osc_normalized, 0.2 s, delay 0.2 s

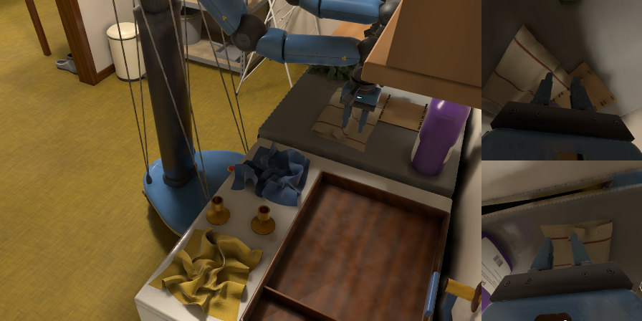R 633 -141 919, 0 0 -100, -100 1 0, 36. L 636 106 926, 0 0 -100, 83 55 0, 36. Base. Camera 757 -1108 1610, -33 66 -67, 89 45 0

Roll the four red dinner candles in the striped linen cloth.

[0.026, 0.000, 0.003, 0.000, 0.000, 0.000, 0.24, 0.030, -0.006, 0.002, 0.001, 0.002, 0.222, 0.24, 0.000, 0.000, 0.000]
